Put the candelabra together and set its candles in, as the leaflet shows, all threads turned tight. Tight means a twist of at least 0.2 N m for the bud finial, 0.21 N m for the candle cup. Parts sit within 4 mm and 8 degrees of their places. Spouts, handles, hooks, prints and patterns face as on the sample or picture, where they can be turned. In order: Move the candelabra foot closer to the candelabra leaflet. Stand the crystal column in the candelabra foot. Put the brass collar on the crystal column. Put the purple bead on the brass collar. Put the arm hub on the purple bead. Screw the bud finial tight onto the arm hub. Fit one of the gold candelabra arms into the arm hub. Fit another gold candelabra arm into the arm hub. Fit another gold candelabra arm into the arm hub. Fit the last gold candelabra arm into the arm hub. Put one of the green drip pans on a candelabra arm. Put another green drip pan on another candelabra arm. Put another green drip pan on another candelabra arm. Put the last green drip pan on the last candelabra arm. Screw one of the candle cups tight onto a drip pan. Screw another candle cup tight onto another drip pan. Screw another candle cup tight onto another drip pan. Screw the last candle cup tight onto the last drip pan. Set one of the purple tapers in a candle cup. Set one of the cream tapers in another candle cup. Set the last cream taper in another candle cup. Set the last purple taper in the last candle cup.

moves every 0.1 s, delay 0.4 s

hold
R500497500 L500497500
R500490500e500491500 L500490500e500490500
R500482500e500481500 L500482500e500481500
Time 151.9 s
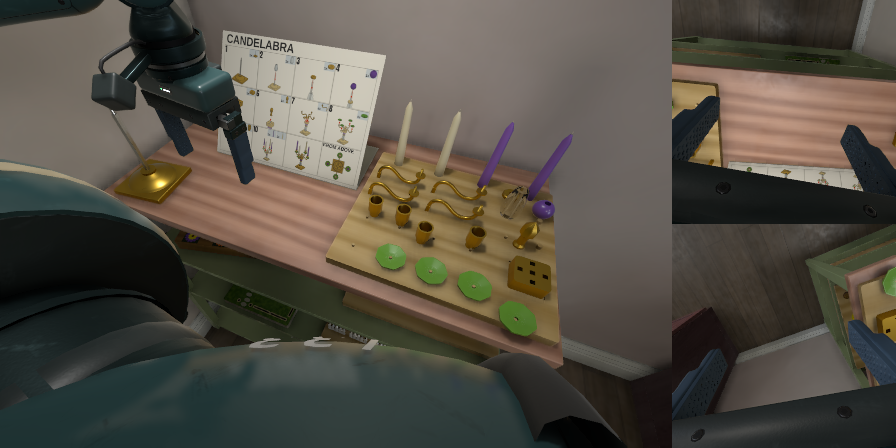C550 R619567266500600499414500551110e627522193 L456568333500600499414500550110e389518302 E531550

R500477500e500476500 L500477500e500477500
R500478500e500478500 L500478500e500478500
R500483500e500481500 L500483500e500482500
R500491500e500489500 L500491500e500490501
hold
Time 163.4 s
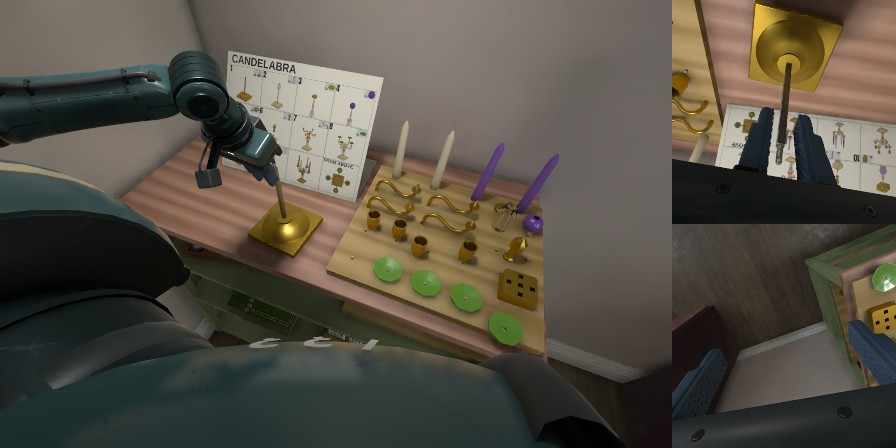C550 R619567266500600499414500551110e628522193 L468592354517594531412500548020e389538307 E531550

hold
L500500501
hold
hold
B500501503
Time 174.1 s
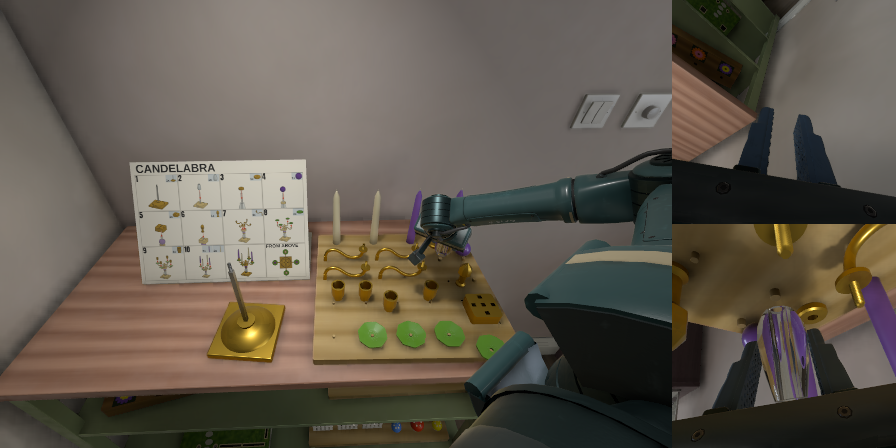C537 R568624391538577551419501559042e597544322 L377587247479594528421500439020e386540156 E465537

R457474479500497500500
R454475479500497500500
R454475480500497500500
R453476479500496500500e474489519
R452477479500496500500
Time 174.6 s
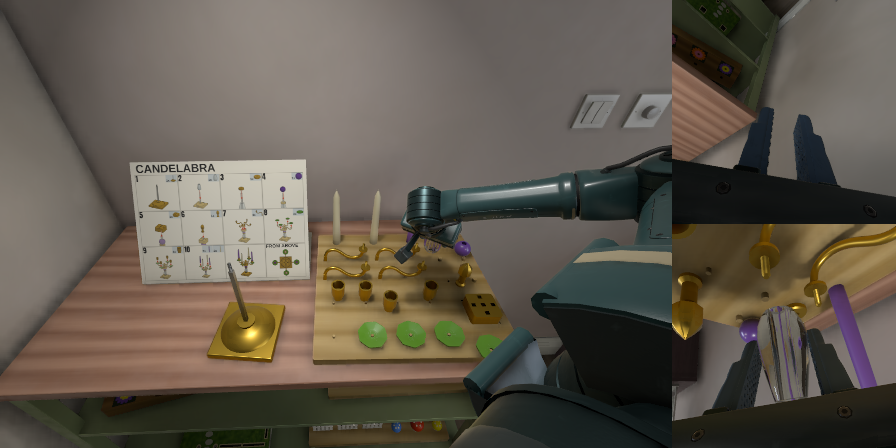C537 R556613384536576553417500556042e597543322 L377587247479594528421500439020e386540156 E465537

R452477480500497500500
R452478480500497500500
R451479480500496500500
R451480480500496500500
R451480480500496500500
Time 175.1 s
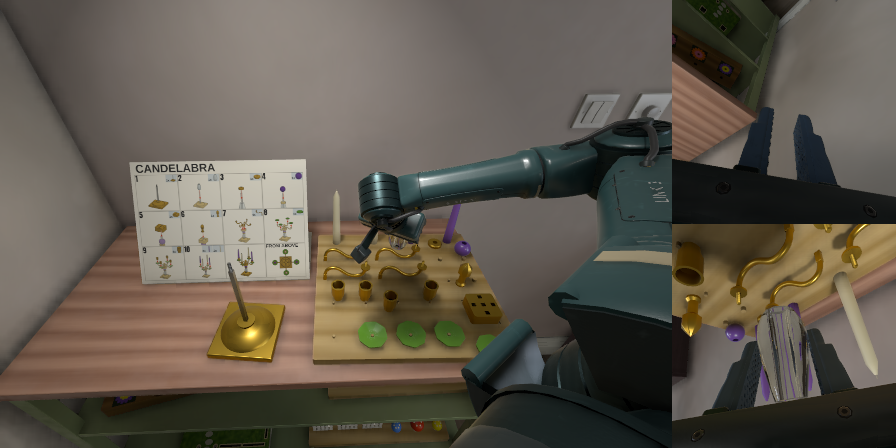C537 R531601373533576556414500551042e585538331 L377586247479594528421500439020e386540156 E465537

R451481481500496500500e452482510
R450481480500496500500e447469504
R450482480501496500500e446466499
R451483480501496500500e448470494
R450484481500496500500e450476491
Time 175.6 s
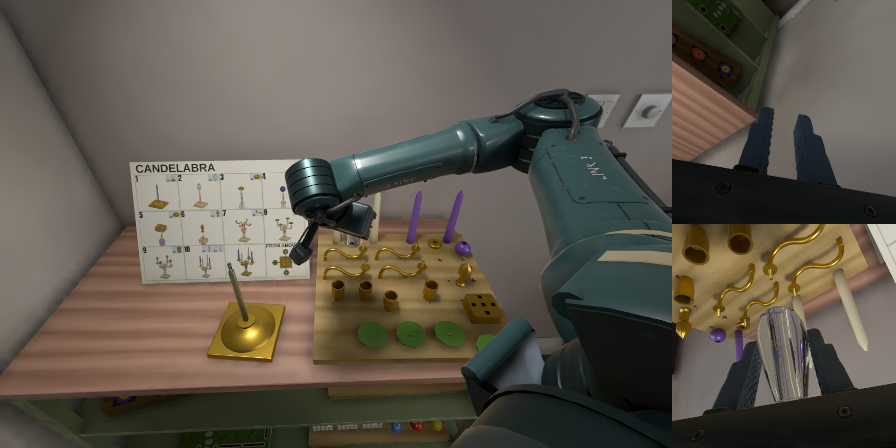C537 R506590362529576558411500545042e563533340 L377586247479594528421500439020e386540156 E465537

R450487481500496500500e449477486
R449489480501496500500e450483484
R451494481501496500500e453494484
R455500483500496500500e459502486
R469507489
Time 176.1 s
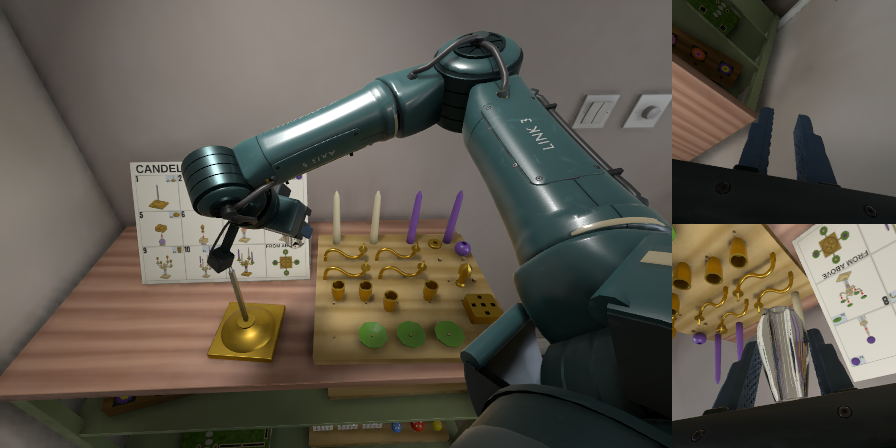C537 R479581351525576560408501539042e534518339 L377587247479594528421500439020e386540156 E465537

R484510494501498501500
R495508498
hold
hold
hold
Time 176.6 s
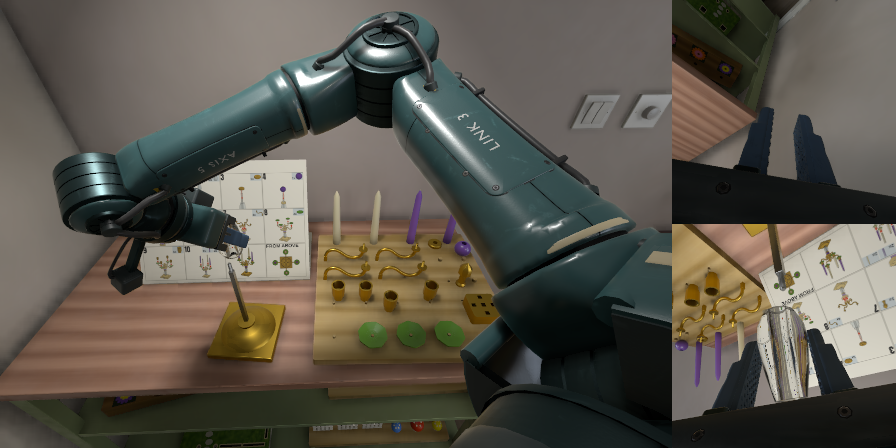C537 R456579342522576562406501533042e512516331 L377587247479594528421500439020e386540156 E465537

R500503500499500500500
R500508500
R500510500
R500510500
R500513500
R500519500
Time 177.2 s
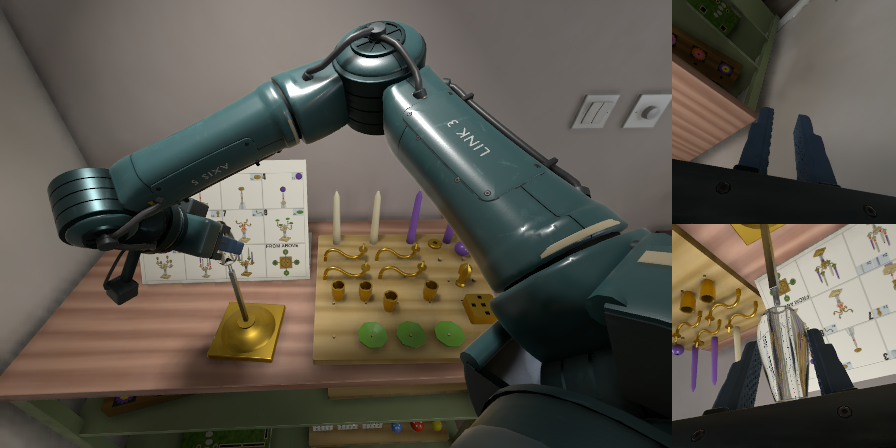C537 R454582342521576562405500532042e510517331 L377587247479594528421500439020e386540156 E465537

R500526500
R500530500
R500532499
R499533499
R500533500
